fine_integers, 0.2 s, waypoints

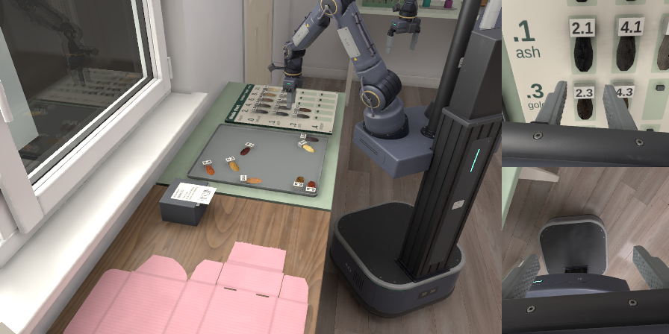R 361 -109 241, 0 0 -100, 0 -100 0, 110. L 375 382 70, 0 0 -100, 76 -65 0, 42. Base. Camera -992 1068 815, 77 -29 -58, -35 -94 0
36086,-10880,24086,-31414,-2,40,11000,37497,38179,6997,28535,13086,57,4233,0,0,0

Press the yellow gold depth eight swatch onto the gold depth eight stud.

36074,-10852,24093,-31409,-2,48,11000,33827,43434,7017,29226,11445,39,4233,0,0,1
